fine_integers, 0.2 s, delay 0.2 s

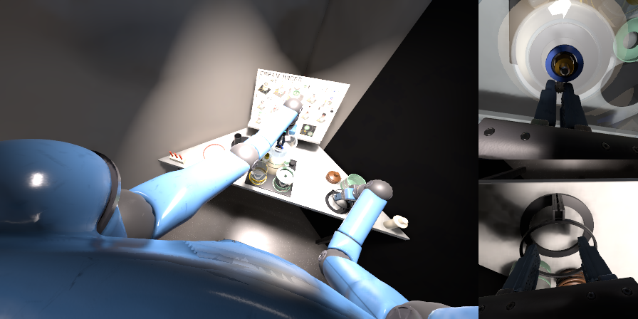R 525 -379 857, 21 4 -98, -17 99 0, 56. L 681 -12 977, 2 0 -100, 0 100 0, 12. Base. Camera 97 23 1625, 53 18 -83, 32 -95 0
52531,-37947,85741,-2502,29215,326,5568,68077,-1155,97750,70,31222,28,1227,0,0,0

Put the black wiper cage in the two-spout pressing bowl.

52552,-37957,85705,-2518,29210,341,7368,68085,-1161,97658,70,31242,35,2386,-4,1,3
